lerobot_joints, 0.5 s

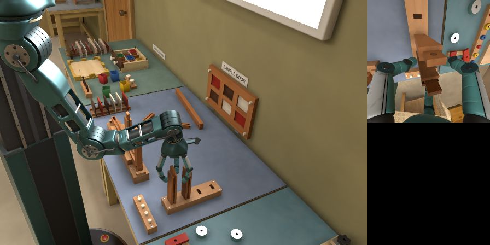R joints -46 18 99 27 -108 104, 354 301 163, 22 -12 -97, 63 -74 23, 58, tips 0 -37 152, 32 19 153, -32 19 152. Torso joints 816. Base. Camera 905 -250 939, -57 60 -57, 70 71 4
{"j1.pos": -45.9, "j2.pos": 17.5, "j3.pos": 99.5, "j4.pos": 27.4, "j5.pos": -108.0, "j6.pos": 104.1, "grip.pos": 39, "thumb_x.pos": 0.0, "thumb_y.pos": -37.1, "thumb_z.pos": 152.4, "index_x.pos": 32.2, "index_y.pos": 18.6, "index_z.pos": 152.7, "middle_x.pos": -32.1, "middle_y.pos": 18.5, "middle_z.pos": 152.3, "t1.pos": 816.3, "forward.pos": 0.0, "left.pos": 0.0, "turn_left.pos": 0.0}

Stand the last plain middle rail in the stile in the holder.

{"j1.pos": -46.0, "j2.pos": 17.4, "j3.pos": 99.7, "j4.pos": 27.4, "j5.pos": -107.9, "j6.pos": 103.9, "grip.pos": 39, "thumb_x.pos": 0.0, "thumb_y.pos": -37.7, "thumb_z.pos": 152.1, "index_x.pos": 32.1, "index_y.pos": 18.1, "index_z.pos": 152.7, "middle_x.pos": -32.1, "middle_y.pos": 18.1, "middle_z.pos": 152.3, "t1.pos": 816.3, "forward.pos": -0.1, "left.pos": 0.0, "turn_left.pos": 0.0}
